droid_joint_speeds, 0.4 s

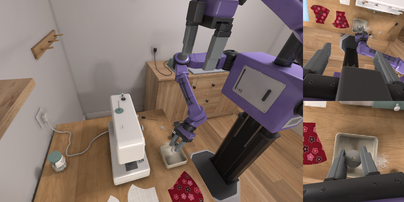R joints 87 21 65 107 26 71 68, 482 7 93, 48 14 -87, 29 -96 0, 31. L joints 138 -10 31 24 50 -153 88, 547 74 597, 0 0 -100, 0 -100 0, 94. Torso joints 748. Camera 773 369 711, -28 -75 -60, -95 30 7

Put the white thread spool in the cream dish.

[-0.15, -0.06, -0.06, -0.14, -0.12, -0.09, 0.08, 0.77, 0.00, 0.00, 0.00, 0.00, 0.00, 0.00, 0.00, 0.00, 0.000]
